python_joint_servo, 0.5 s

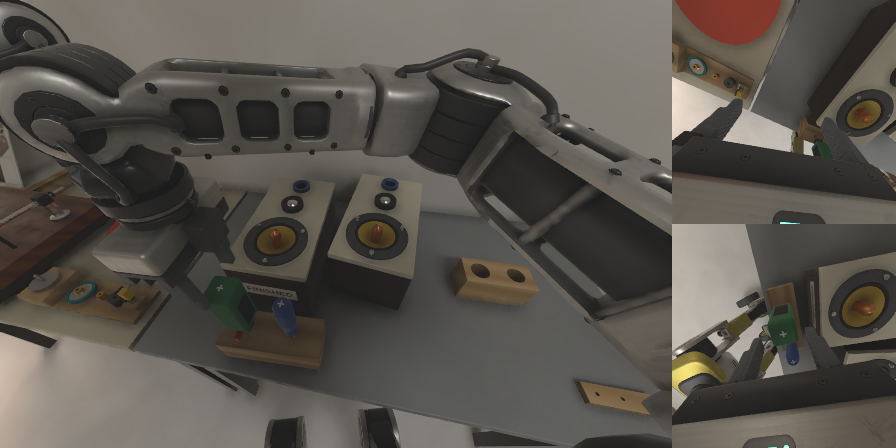R joints 97 -12 -82 90 -83 96 25, 294 141 993, 0 0 -100, 98 -21 0, 59. L joints 109 56 -98 94 -79 97 -142, 460 300 1014, 0 0 -100, 0 -100 0, 110. Torso joints 375. Base. Head -5 45. Camera 121 -7 1251, 70 -6 -71, -9 -100 0
right.servo_j([1.696, -0.203, -1.437, 1.566, -1.447, 1.681, 0.428])
right.gripper.move(0.059)
left.servo_j([1.900, 0.984, -1.713, 1.644, -1.380, 1.690, -2.483])
left.gripper.move(0.110)
torso.move(0.375)
base.move(0.000, 0.000, 0.000)
head.move(-0.088, 0.786)

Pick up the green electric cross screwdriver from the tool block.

right.servo_j([1.585, -0.197, -1.574, 1.602, -1.556, 1.567, 0.450])
head.move(-0.089, 0.785)
